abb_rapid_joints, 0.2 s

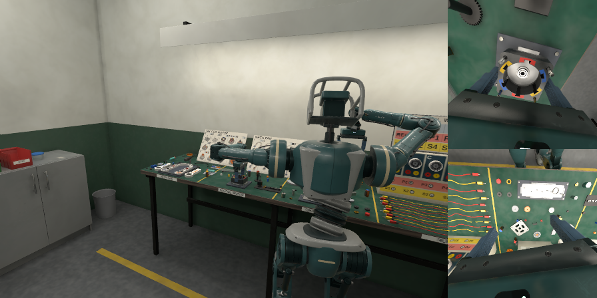R joints 135 48 -97 120 -51 98 -107, 310 -168 308, 0 0 -100, 0 100 0, 110. L joints 81 74 -88 93 -95 80 -85, 453 446 48, 6 1 -100, -97 25 -5, 92. Torso joints 333. Base. Camera -1064 225 611, 95 21 -23, 22 -98 2
T_ROB_R: MoveAbsJ [135.1,48.0,-97.3,120.2,-50.8,97.8,-107.0], vmax, fine, tool0;
T_ROB_R: g_MoveTo 110.0;
T_ROB_L: MoveAbsJ [81.2,74.3,-88.5,93.4,-94.7,80.2,-85.2], vmax, fine, tool0;
T_ROB_L: g_MoveTo 92.5;
Set_torso [332.9];
Set_base [0.0,0.0,0.0];

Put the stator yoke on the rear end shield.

T_ROB_L: MoveAbsJ [81.1,74.3,-88.5,93.5,-94.7,80.2,-84.8], vmax, fine, tool0;
T_ROB_L: g_MoveTo 99.8;
Set_base [-0.1,-0.1,0.0];
